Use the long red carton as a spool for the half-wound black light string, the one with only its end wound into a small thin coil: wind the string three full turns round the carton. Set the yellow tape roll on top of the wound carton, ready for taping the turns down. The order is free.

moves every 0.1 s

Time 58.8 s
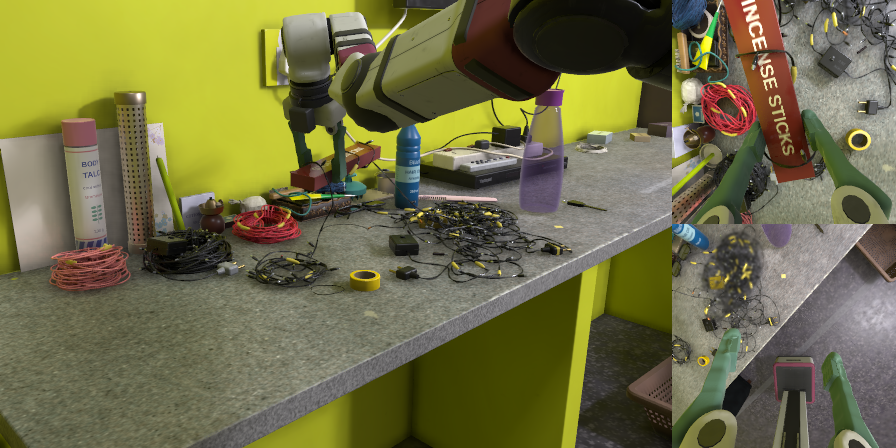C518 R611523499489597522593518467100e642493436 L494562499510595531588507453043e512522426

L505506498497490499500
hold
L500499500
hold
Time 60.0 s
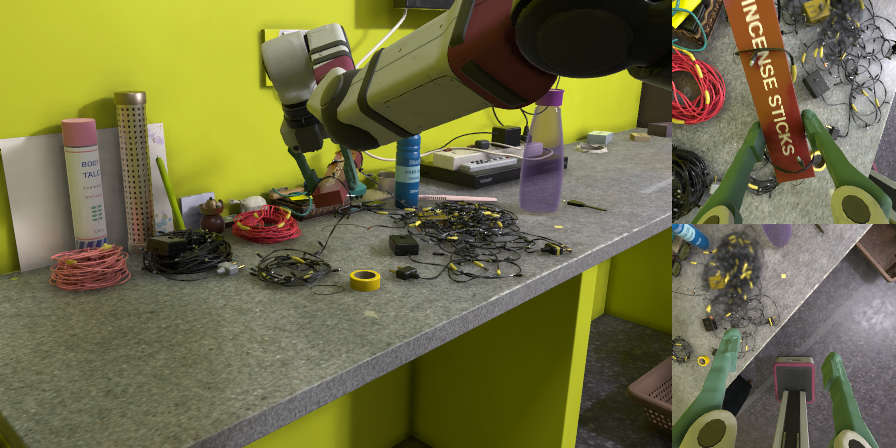C518 R611523498489597522593518467100e642493436 L499566495532589533594472482043e506526421

L505506494501489485500
L505507495501489485500
L504507495501490485500
L504507496502490485500
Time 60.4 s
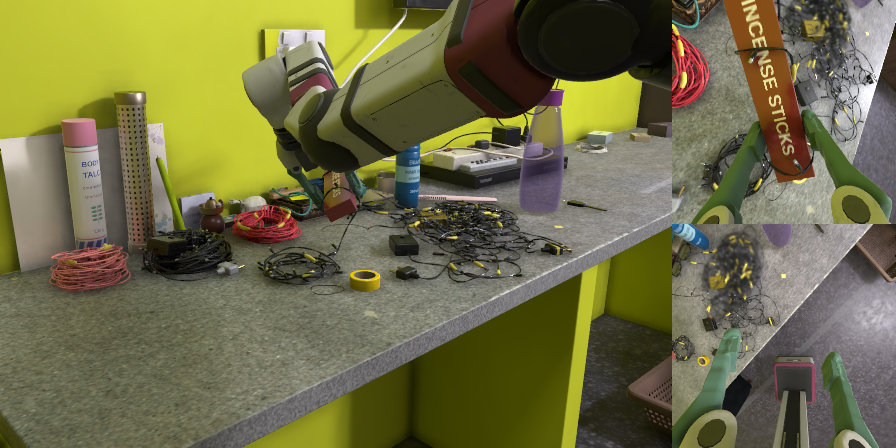C518 R611523498489597522593518467100e642493436 L501569493545580540588452497043e501531414

L504508497503490486500
L503508499504491486500
L503508499505491485500
L503509500506490485500
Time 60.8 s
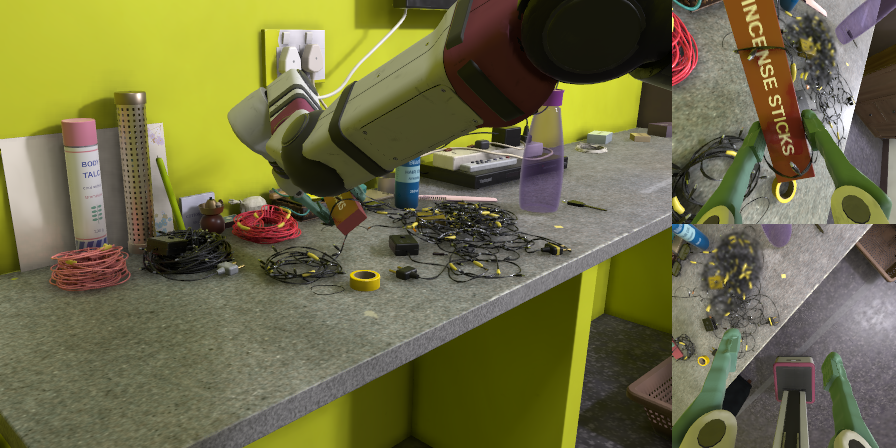C518 R611523498489597522593518467100e642493436 L503573493555566552574433505043e497536407

L503509501507491486500
L502509503508492486500
L502509505508491487500
L502511507507489491500
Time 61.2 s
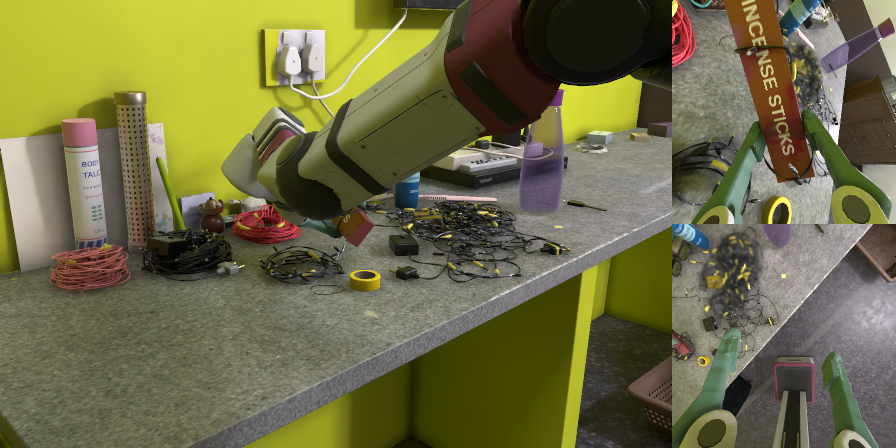C518 R611523498489597522593518467100e642493436 L504578494558547566559419506043e496540402

L502513507506489495500
L501508505504493497500
hold
hold
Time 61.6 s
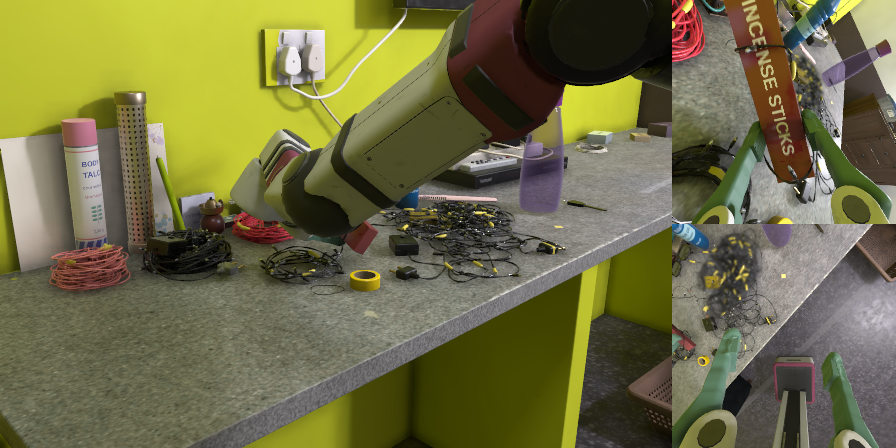C518 R611523498489597522593518467100e642493436 L504580496554542573555417507043e497544399

L500500499
hold
hold
hold
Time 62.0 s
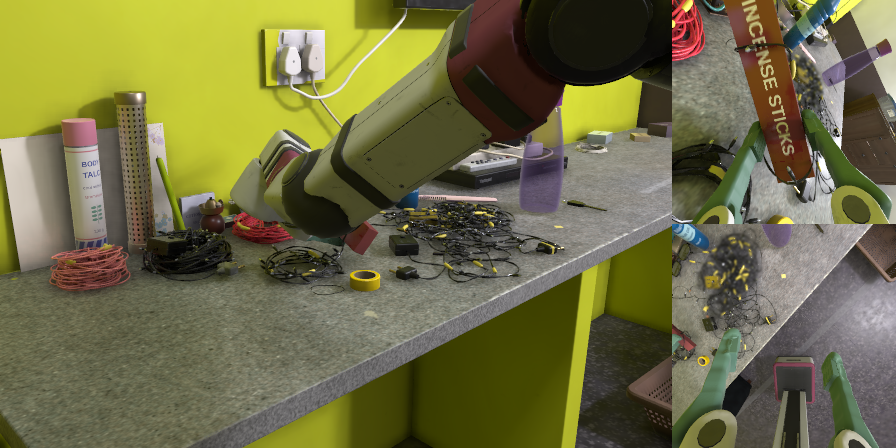C518 R611523498489597522593518467100e642493436 L504581496554542573555417507043e497544399

hold
hold
hold
hold
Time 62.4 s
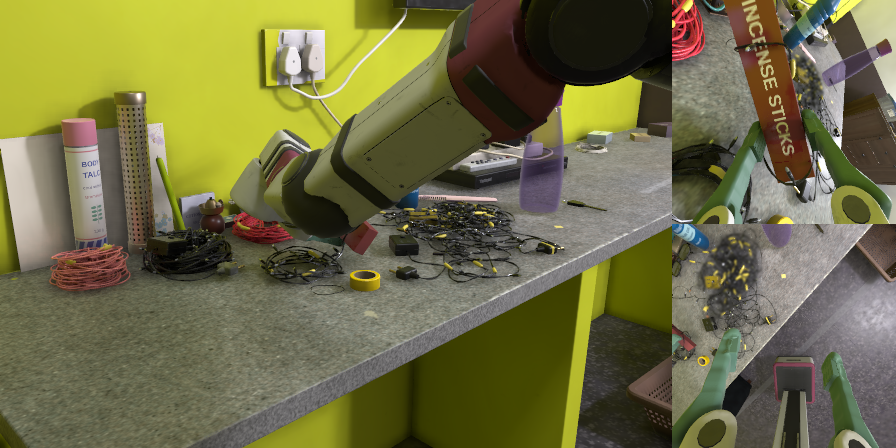C518 R611523498489597522593518467100e642493436 L504581496554542573555417507043e497544399

hold
hold
hold
L503502500497497506500
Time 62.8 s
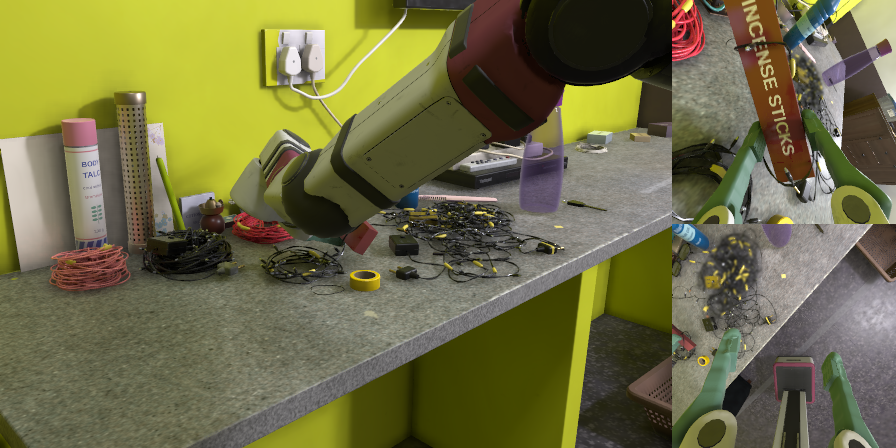C518 R611523498489597522593518467100e642493436 L504581496553543573556418508043e497544399

L505503501493494511500
L506502501492493512500
L505502500492493511500
L505502500491493511500
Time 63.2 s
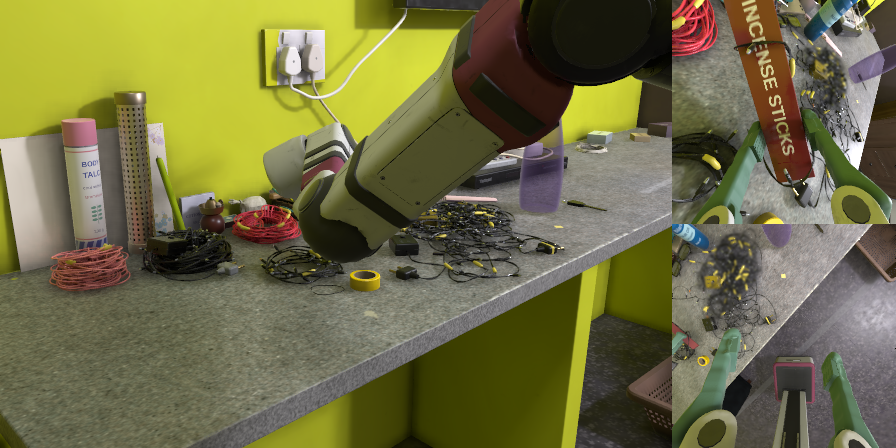C518 R611523498489597522593518467100e642493436 L507582496537561570568431524043e502550397

L504503500491493511500
L504503500491493511500
L504503499491494511500
L504504499490494511500
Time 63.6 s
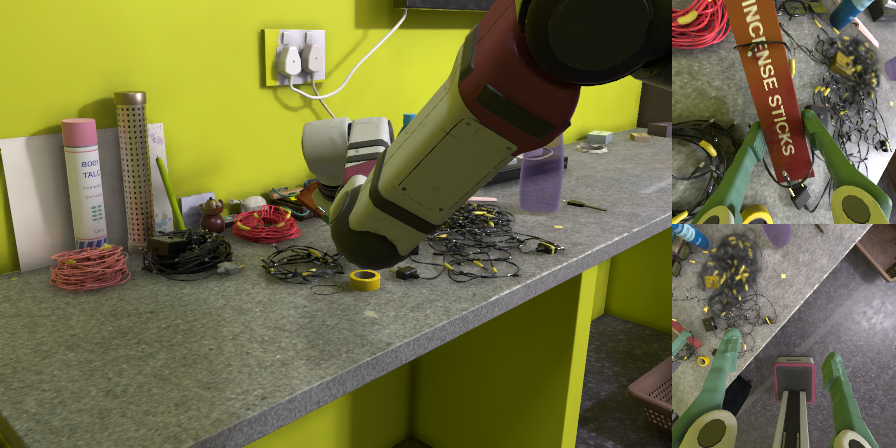C518 R611523498489597522593518467100e642493436 L509584496519575563575447540043e509553400

L504504499490495511500
L503504498490495510500
L503504498490495510500
L504504497489495510500
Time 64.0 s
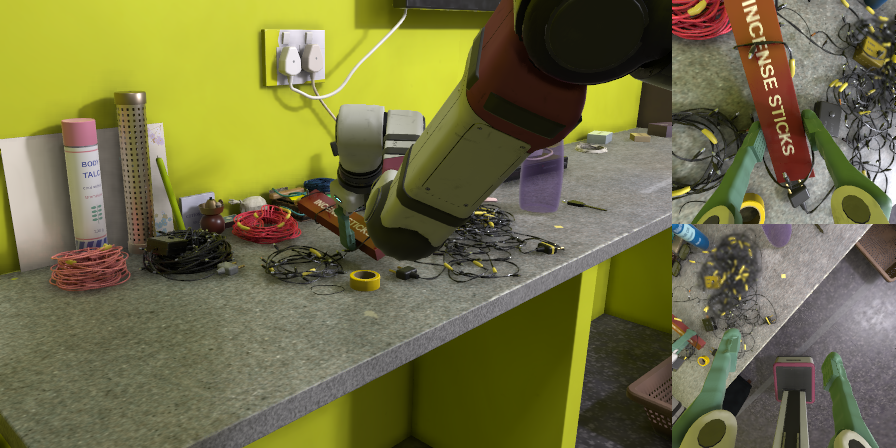C518 R611523498489597522593518467100e642493436 L510586495503586551578466553043e518553407

L504504497489495510500
L504504497489496510500
L504504497489496509500
L503504496489496509500
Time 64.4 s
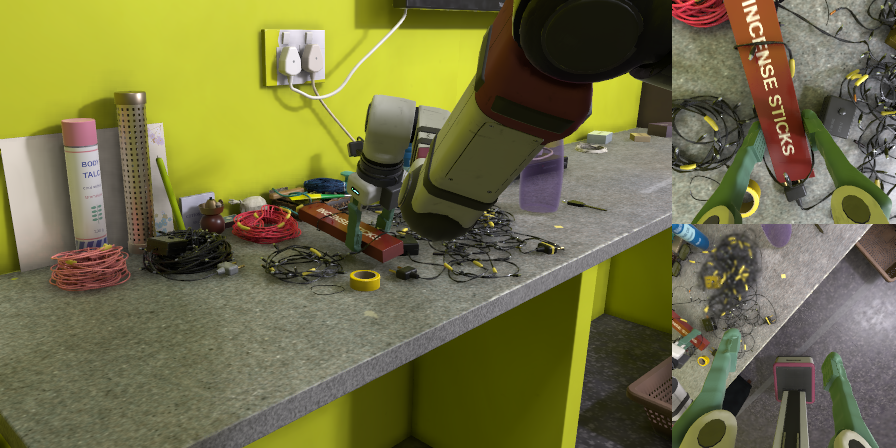C518 R611523498489597522593518467100e642493436 L512588494487593535577487562043e528550415

L503504496490497508500
L502502498494498505500
L501500499
hold
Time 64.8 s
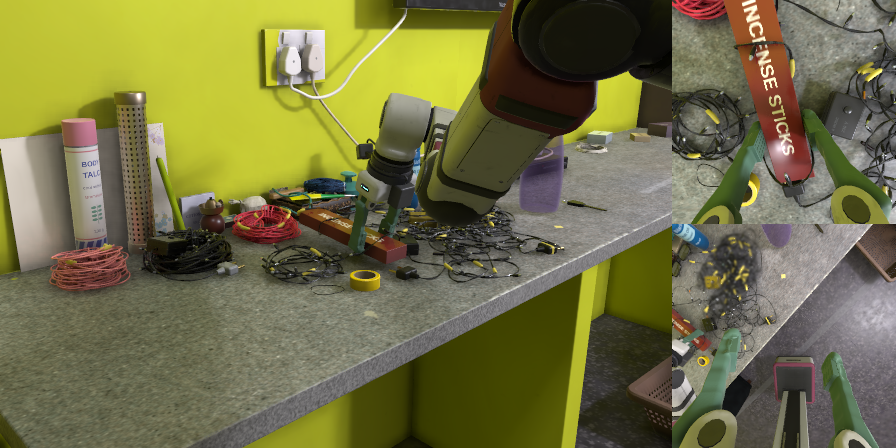C518 R611523499489597522593518467100e642493436 L513588493481594527576497565043e532547419

hold
hold
L500502499498500500500
L500504498496500499500
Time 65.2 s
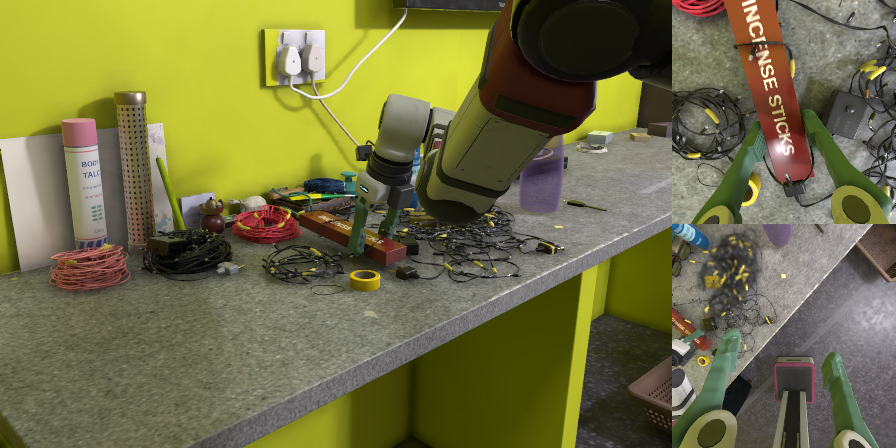C518 R611523498489597522593518467100e642493436 L513589493481595525576498565043e532547419

L500504498496499499500
L500503498496499499500
L500503498496499499500
L500503499497499499500
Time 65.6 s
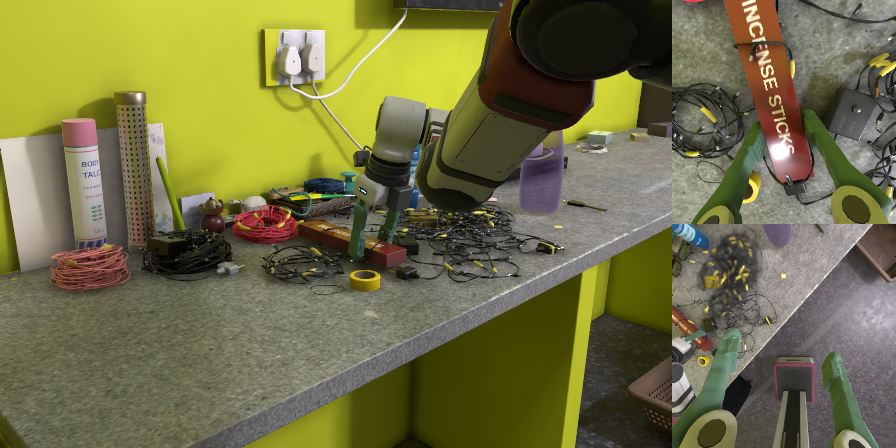C518 R611523498489597522593518467100e642493436 L513591492483597519575500566043e533544421

L500503500
L500502501
L500502501
L500502500501500500500
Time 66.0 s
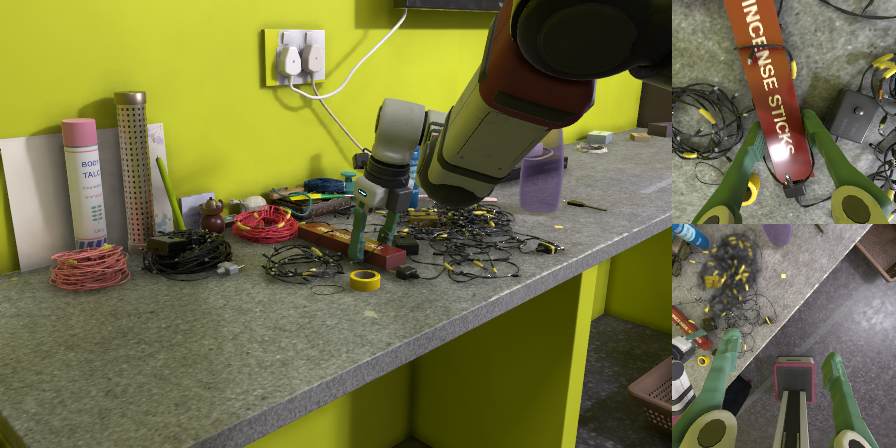C518 R611523498489597522593518467100e642493436 L512592492483597519575501566043e533543422

hold
hold
hold
hold
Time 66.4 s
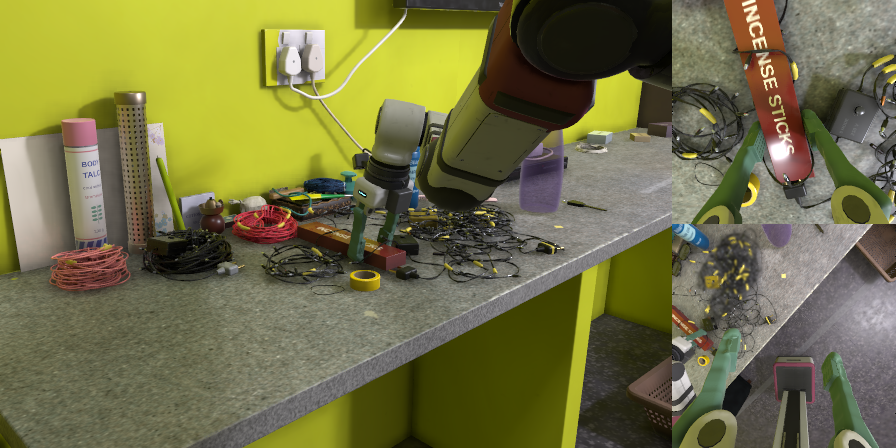C518 R611523498489597522593518467100e642493436 L512592492483597519575500566043e533543421

hold
hold
hold
hold
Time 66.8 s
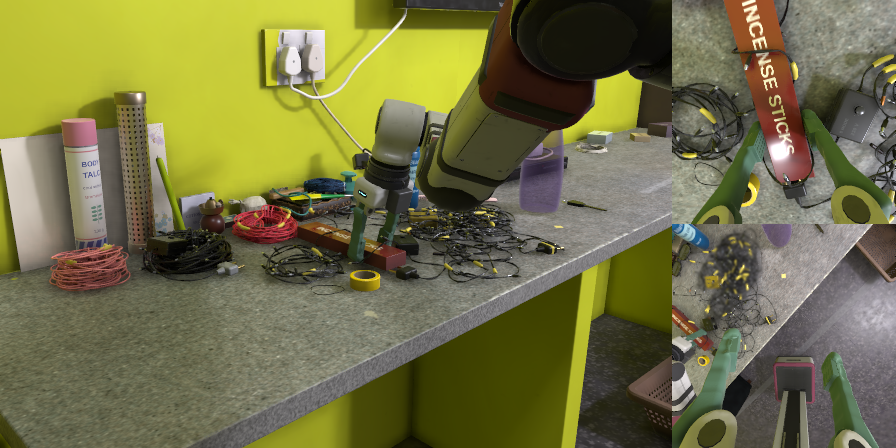C518 R611523498489597522593518467100e642493436 L512592492483597519575500566043e533543421

hold
hold
hold
hold
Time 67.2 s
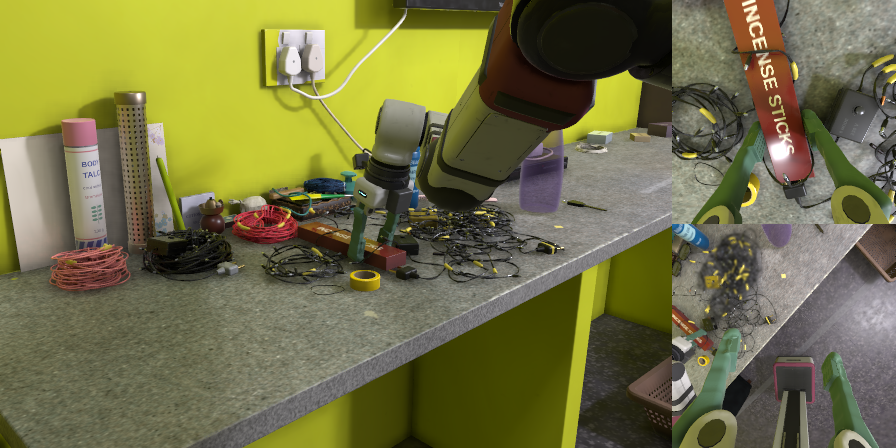C518 R611523498489597522593518467100e642493436 L512592492483597519575500566043e533543421

hold
hold
hold
hold
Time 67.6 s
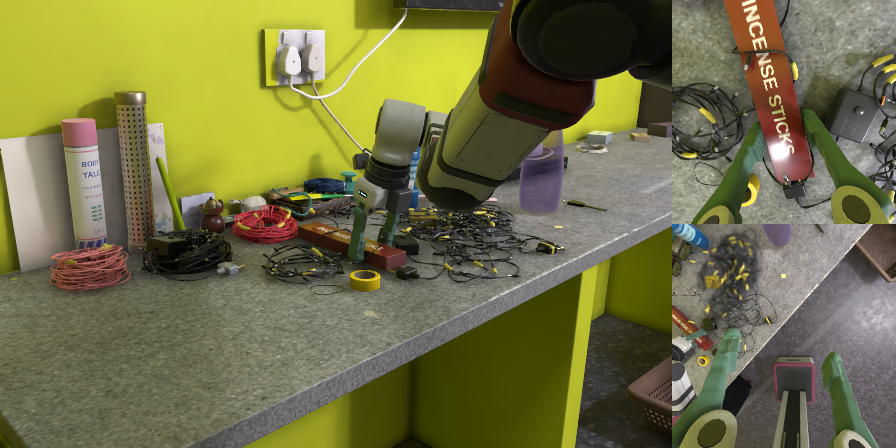C518 R611523498489597522593518467100e642493436 L512592492483597519575500566043e533543422

hold
hold
hold
hold
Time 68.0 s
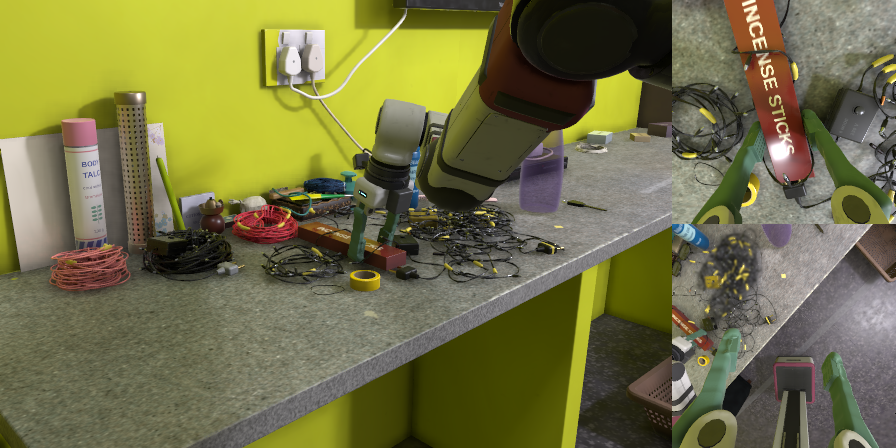C518 R611523498489597522593518467100e642493436 L512592492483597519575500566043e533543422

hold
hold
hold
hold
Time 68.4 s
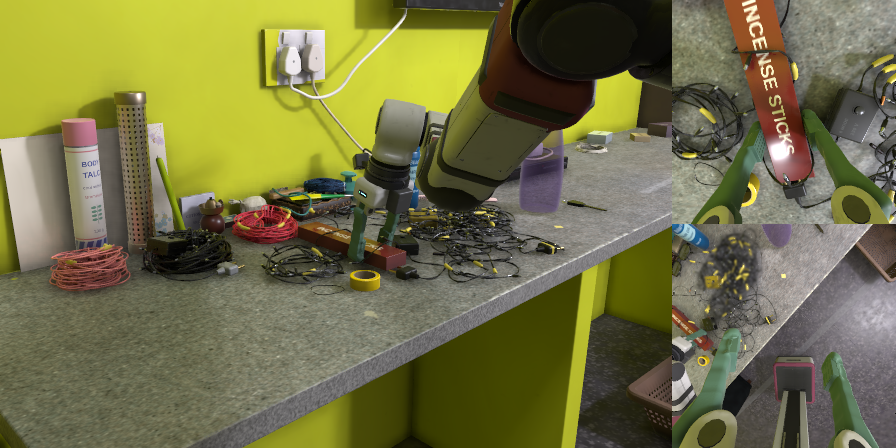C518 R611523498489597522593518467100e642493436 L512592492483597519575500566043e533543422

hold
hold
hold
hold
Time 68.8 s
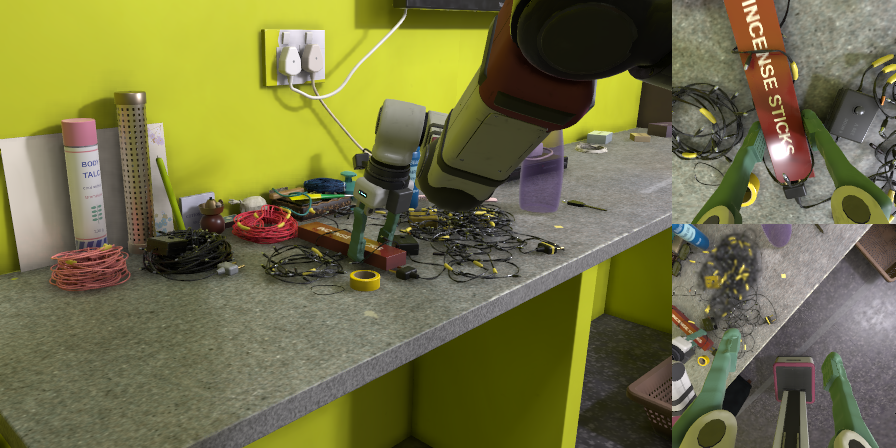C518 R611523498489597522593518467100e642493436 L512592492483597519575500566043e533543422

hold
hold
hold
hold
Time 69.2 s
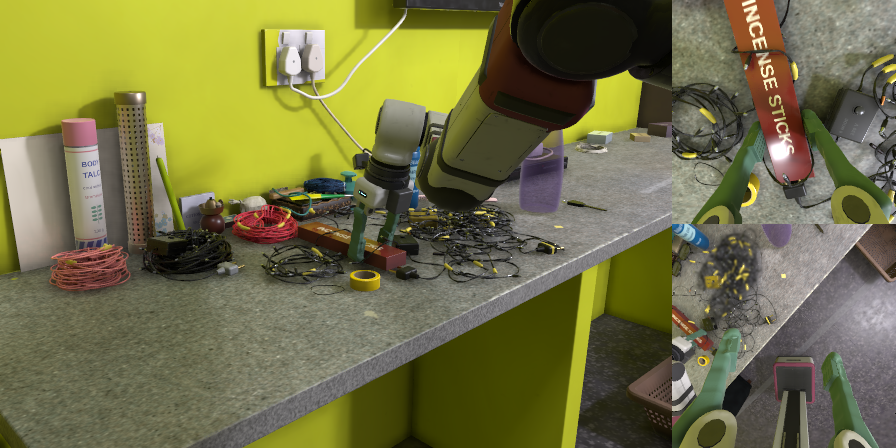C518 R611523498489597522593518467100e642493436 L512592492483597519575500566043e533543422

hold
hold
hold
hold
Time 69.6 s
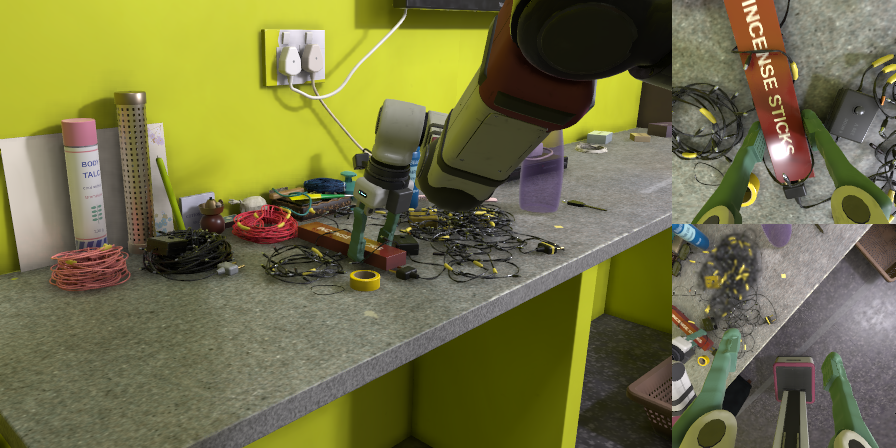C518 R611523498489597522593518467100e642493436 L512592492483597519575500566043e533543422

hold
hold
hold
hold
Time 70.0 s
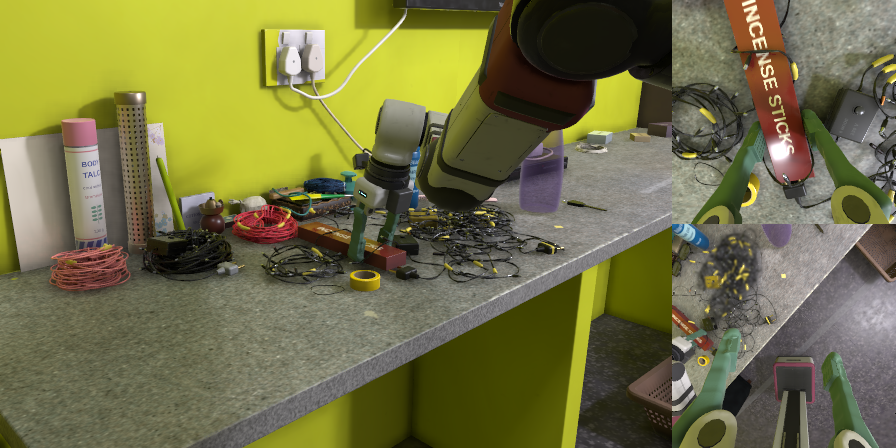C518 R611523498489597522593518467100e642493436 L512592492483597519575500566043e533543422

hold
hold
hold
hold
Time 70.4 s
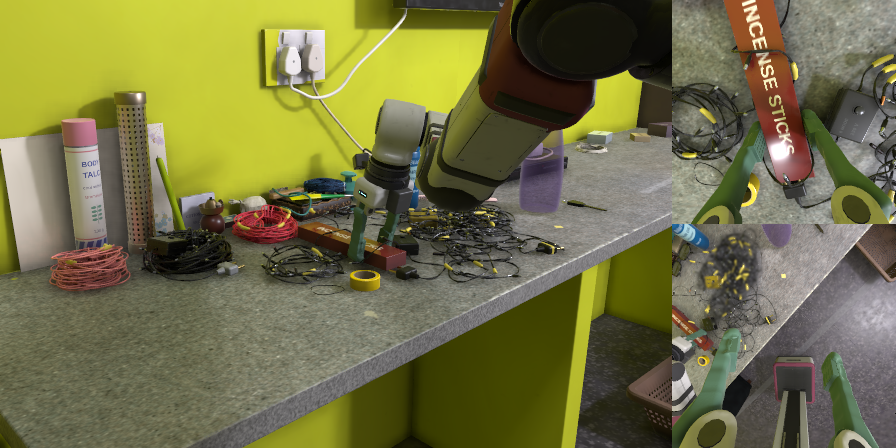C518 R611523498489597522593518467100e642493436 L512592492483597519575500566043e533543422

hold
hold
hold
hold
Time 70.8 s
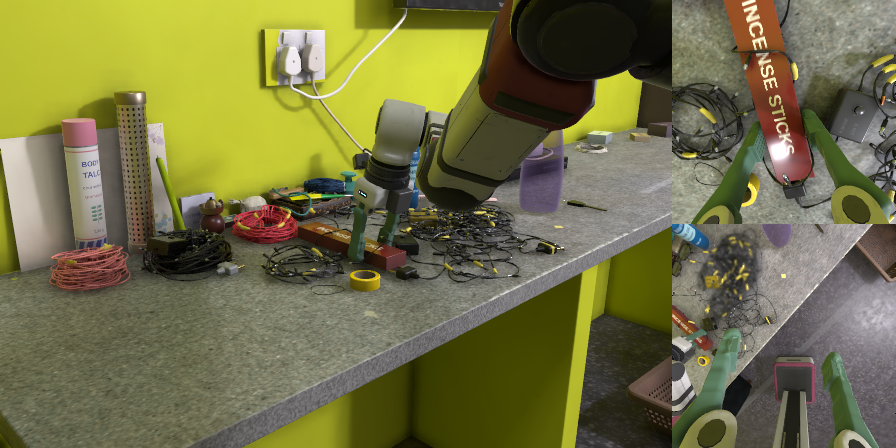C518 R611523498489597522593518467100e642493436 L512592492483597519575500566043e533543422

hold
hold
hold
hold
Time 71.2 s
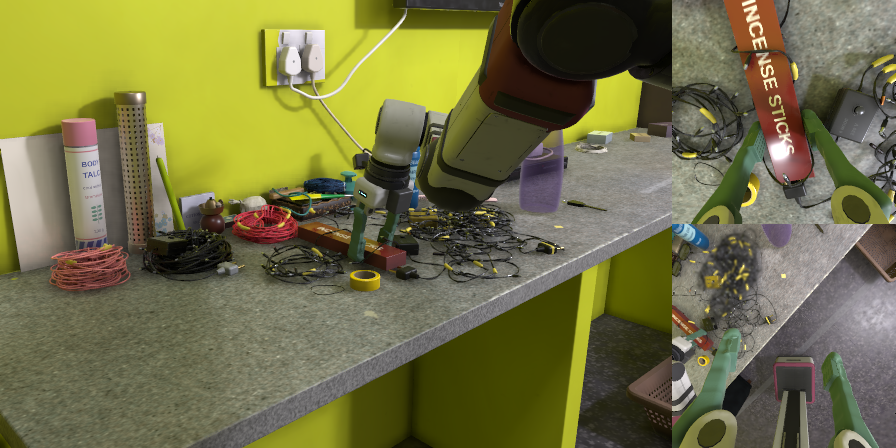C518 R611523498489597522593518467100e642493436 L512592492483597519575500566043e533543422

hold
hold
hold
hold
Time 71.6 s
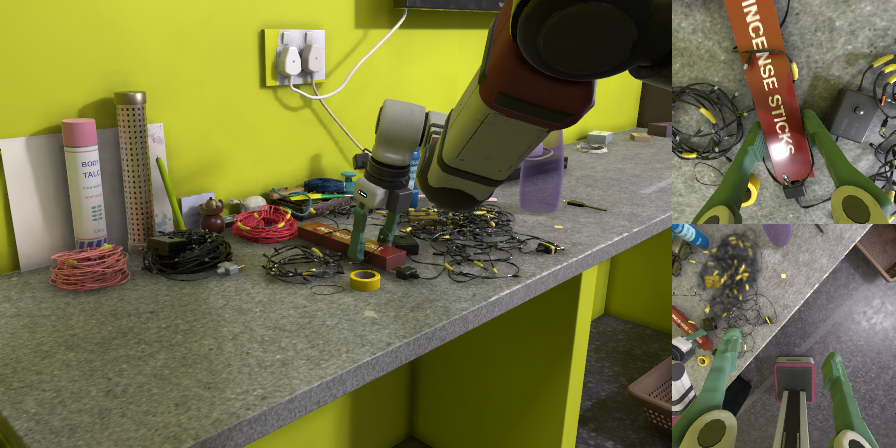C518 R611523498489597522593518467100e642493436 L512592492483597519575500566043e533543422

hold
hold
hold
hold
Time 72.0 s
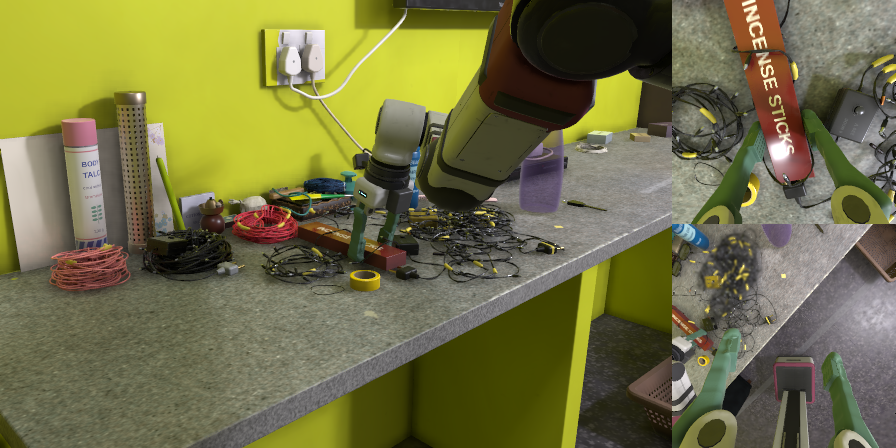C518 R611523498489597522593518467100e642493436 L512592492483597519575500566043e533543422

hold
hold
hold
hold
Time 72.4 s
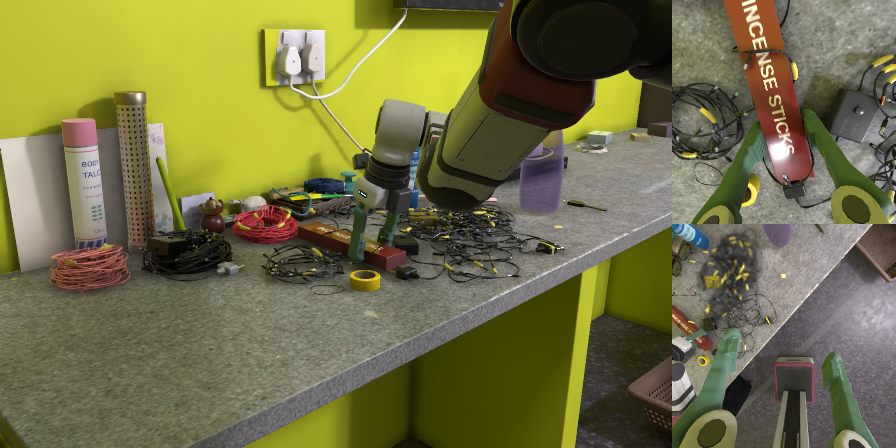C518 R611523498489597522593518467100e642493436 L512592492483597519575500566043e533543422

hold
hold
hold
hold
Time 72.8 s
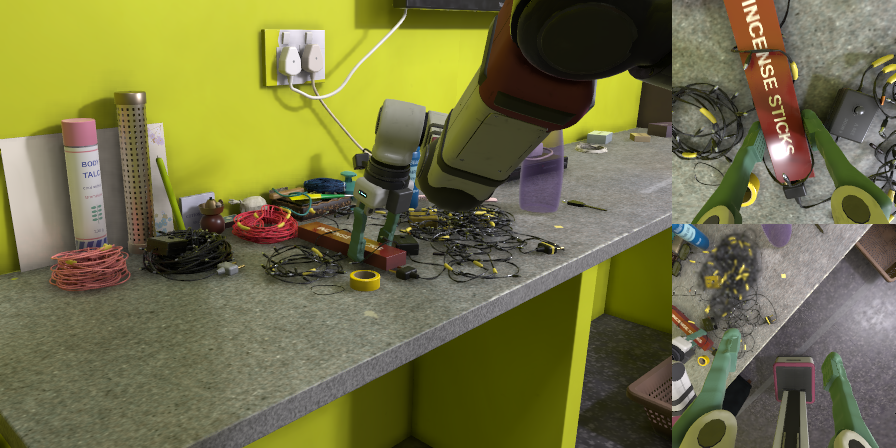C518 R611523498489597522593518467100e642493436 L512592492483597519575500566043e533543422

hold
hold
hold
hold
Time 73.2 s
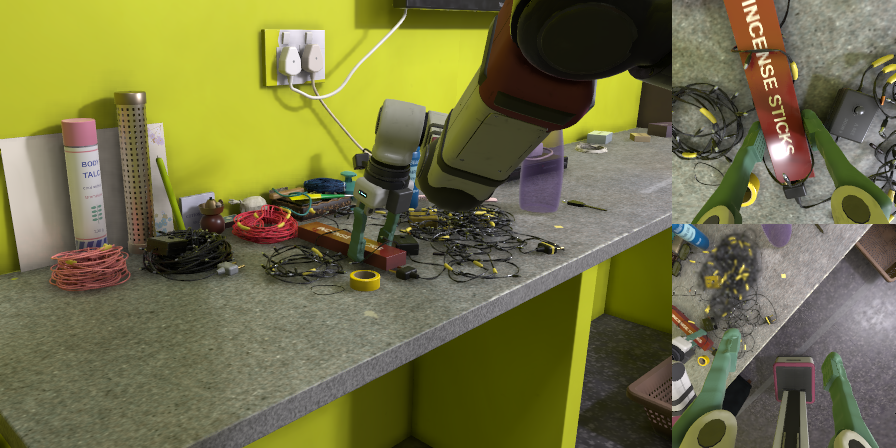C518 R611523498489597522593518467100e642493436 L512592492483597519575500566043e533543422

hold
hold
hold
L500501501500501499510
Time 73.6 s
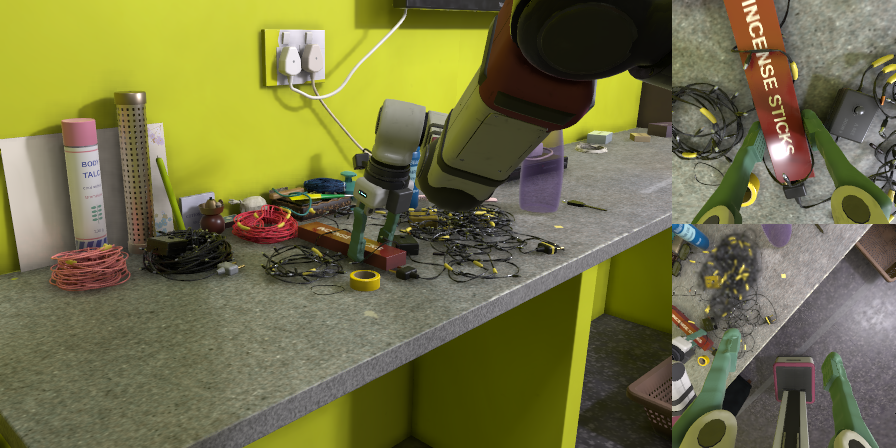C518 R611523498489597522593518467100e642493436 L512592492483597519575500566043e533543422

L500501501500501499508
hold
hold
L500500500
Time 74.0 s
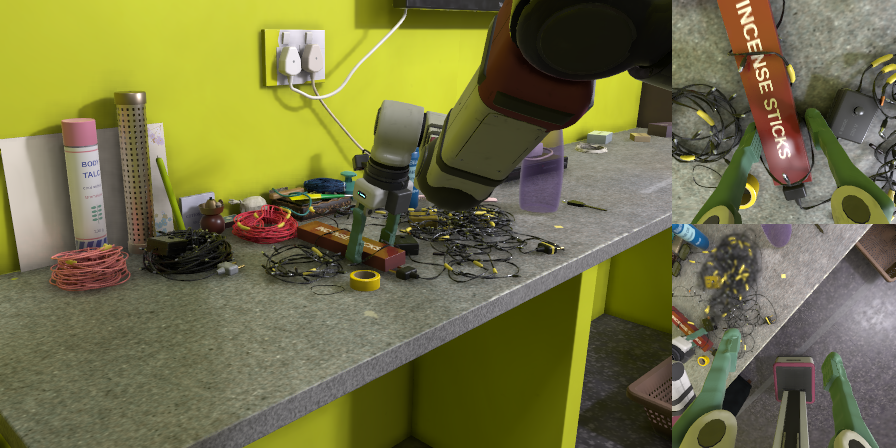C518 R611523499489597522593518467100e642493436 L513592492484597520576499565053e533543422

hold
hold
hold
L500500500500500500497
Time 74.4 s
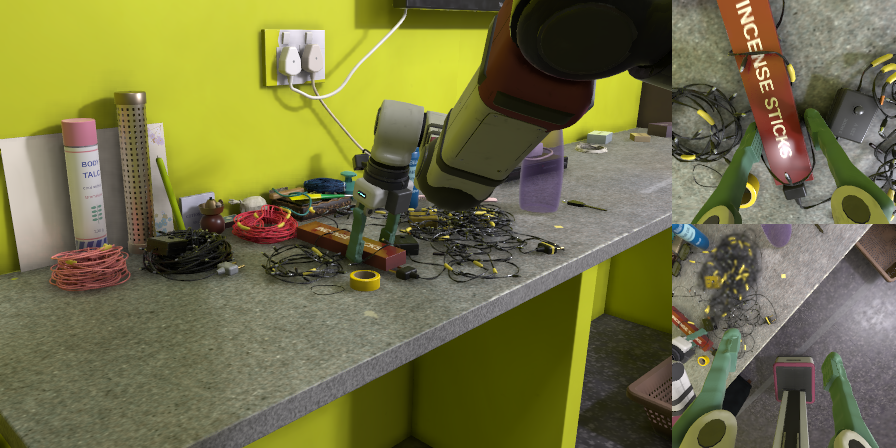C518 R611523498489597522593518467100e642493436 L513592492484597520576499565050e533543422

L500500500500500500490
L500500500500500500504
L500500500500500500505
hold
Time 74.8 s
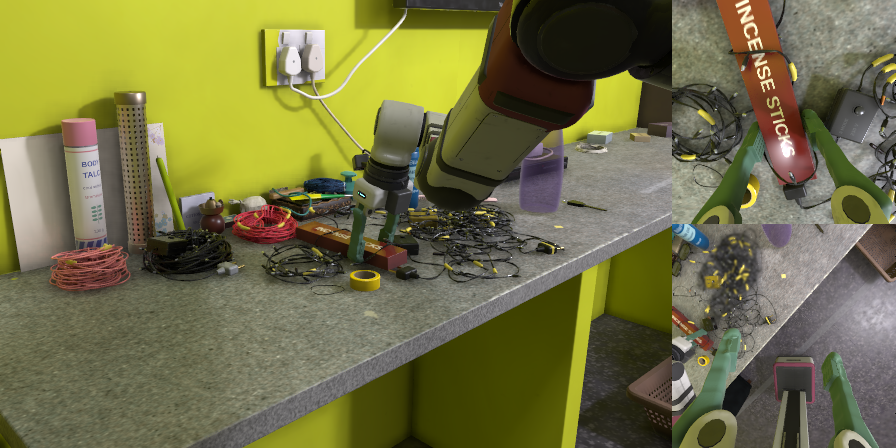C518 R611523498489597522593518467100e642493436 L512592492484597519576500565046e533543422

L498500502
L497499504
L495497505
L495496506
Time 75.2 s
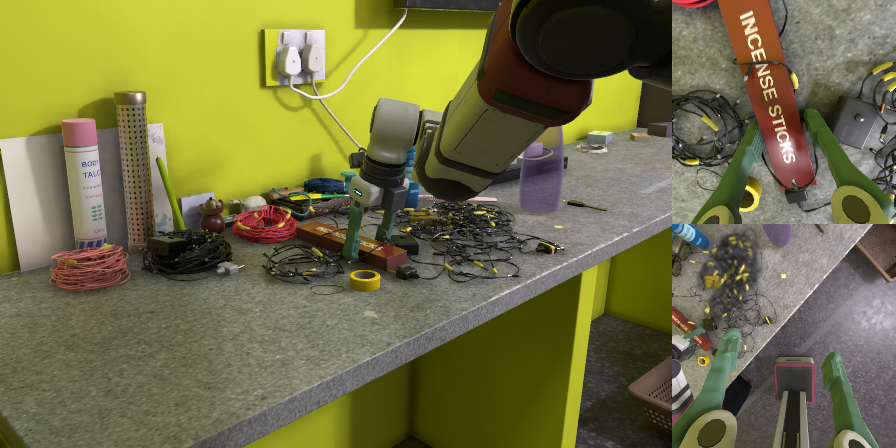C518 R611523498489597522593518467100e642493436 L511592494484597519576500565051e532541423

L495493506
L495488506
L496484505
L497481504500500501500
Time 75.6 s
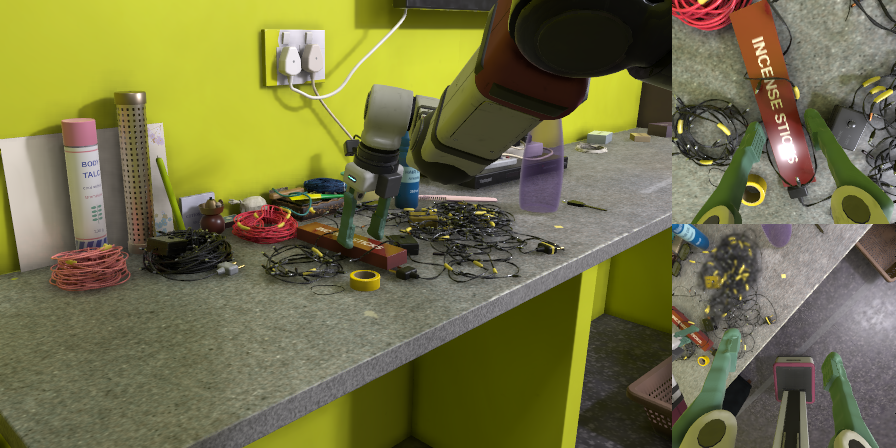C518 R611523498489597522593518467100e642493436 L509586497484597519576500565051e531537426

L495478505501500502500
L493475508503500502500
L490473512505500504500
L486473515506500505500
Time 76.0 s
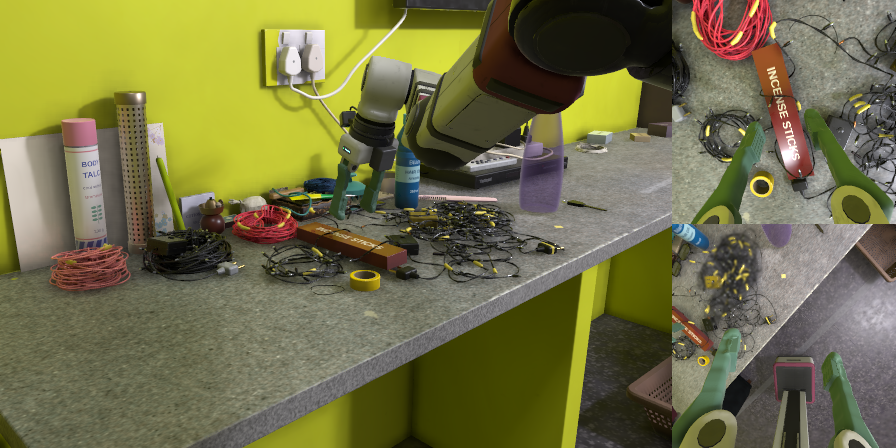C518 R611523498489597522593518467100e642493436 L505575501479595525576500565051e530533428

L484471519507500506500
L483470520508500507500
L485472519507500506500
L486476516507500505500
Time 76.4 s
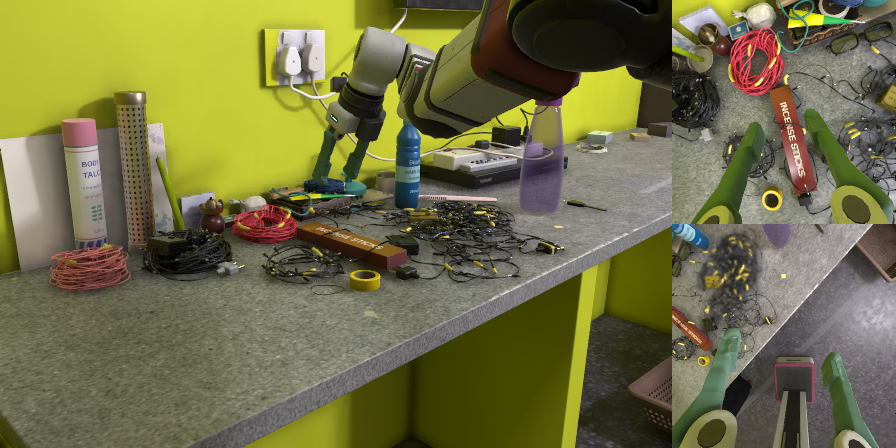C518 R611523498489597522593518467100e642493436 L498562509471589534576500565051e530525432

L489481513506500505500
L492487509504500504500
L496493505
hold
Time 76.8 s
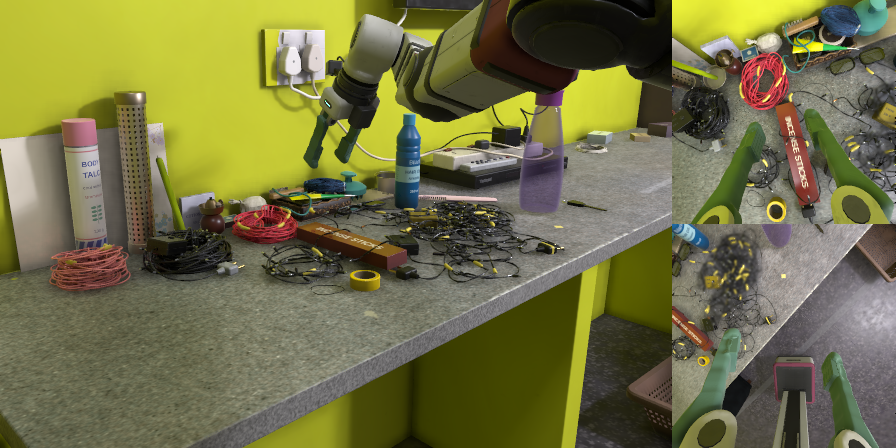C518 R611523498489597522593518467100e642493436 L495558513467586538576500565051e530520433

hold
hold
R500502500 L500502499
R500508500e500508500 L500508500e500509500
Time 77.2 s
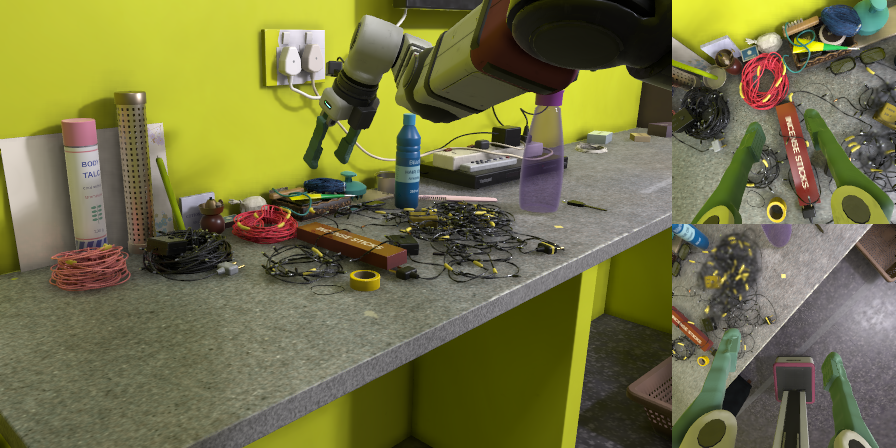C518 R611524498489597522593518467100e642493436 L495558512467586539576500565051e530521433

R500516500e500517500 L501516500e500517500
R500522500e501523500 L501523500e500521500
R500525500e501525500 L500525501e501521499
R501524500e501524500 L500523500e500521500
